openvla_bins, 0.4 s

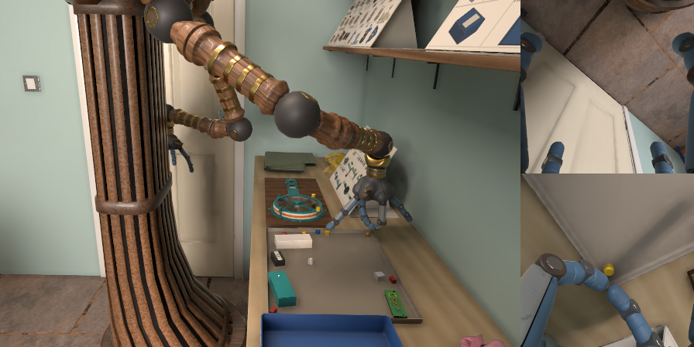R 363 177 1318, -2 95 31, -25 -30 92, 5, tips 0 -12 163, 145 0 159, 0 12 163, -146 0 157. L -454 -23 1990, -2 95 31, -1 31 -95, 195, tips 0 110 179, 110 0 179, 0 -110 179, -110 0 179. Base. Camera 611, 2 -95 -31

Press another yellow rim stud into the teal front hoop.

126 141 133 128 128 128 0 128 132 128 128 128 128 128 124 128 128 128 128 128 128 128 128 128 128 255 128 128 128 128 128 128 128 128 128 128 128 128 128 128 128
